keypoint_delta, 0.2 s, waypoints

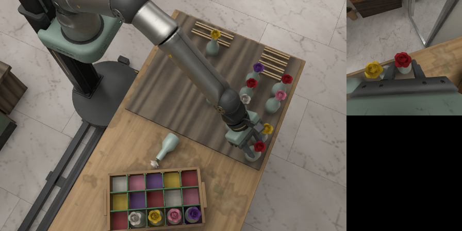R 260 991 240, 51 74 -43, -65 0 -76, 42. Base. Camera 1946, 0 94 33, 100 0 0

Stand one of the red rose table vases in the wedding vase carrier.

R504506497501499501501499500 B500500500
